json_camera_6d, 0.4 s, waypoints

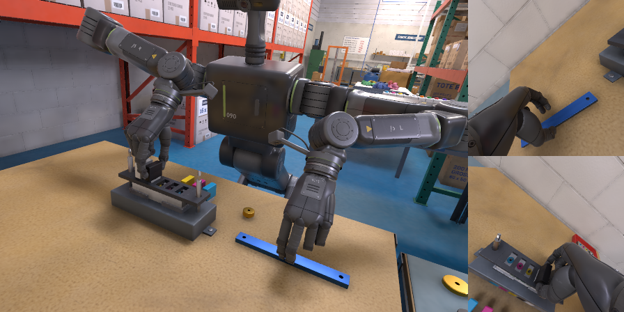R -176 28 573, -7 93 37, -45 30 -84, 21, tips 14 22 124, 14 72 125, 7 45 63, -10 43 56, -22 42 51. L 106 165 483, -9 92 38, 46 -30 84, 33, tips 15 -23 124, 23 -71 125, 6 -71 125, -10 -40 66, -22 -39 60. Base. Camera 1161, 9 -92 -38
{"right": {"position": [-0.176, 0.028, 0.573], "rotation": [0.888, 0.227, -0.399, -0.454, 0.301, -0.839], "gripper": 0.021, "thumb": [0.014, 0.022, 0.124], "index": [0.014, 0.072, 0.125], "middle": [0.007, 0.045, 0.063], "ring": [-0.010, 0.043, 0.056], "little": [-0.022, 0.042, 0.051]}, "left": {"position": [0.106, 0.165, 0.483], "rotation": [-0.886, -0.246, 0.394, 0.456, -0.297, 0.839], "gripper": 0.033, "thumb": [0.015, -0.023, 0.124], "index": [0.023, -0.071, 0.125], "middle": [0.006, -0.071, 0.125], "ring": [-0.010, -0.040, 0.066], "little": [-0.022, -0.039, 0.060]}, "base": [0.000, 0.000, 0.000]}

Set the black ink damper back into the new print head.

{"right": {"position": [-0.176, 0.029, 0.574], "rotation": [0.888, 0.227, -0.399, -0.454, 0.302, -0.838], "gripper": 0.022, "thumb": [0.014, 0.021, 0.124], "index": [0.014, 0.073, 0.125], "middle": [0.007, 0.045, 0.063], "ring": [-0.010, 0.044, 0.055], "little": [-0.021, 0.041, 0.052]}, "left": {"position": [0.106, 0.165, 0.484], "rotation": [-0.888, -0.239, 0.394, 0.453, -0.294, 0.842], "gripper": 0.032, "thumb": [0.015, -0.023, 0.125], "index": [0.024, -0.070, 0.126], "middle": [0.007, -0.071, 0.126], "ring": [-0.010, -0.041, 0.067], "little": [-0.021, -0.039, 0.059]}, "base": [0.000, 0.000, 0.000]}
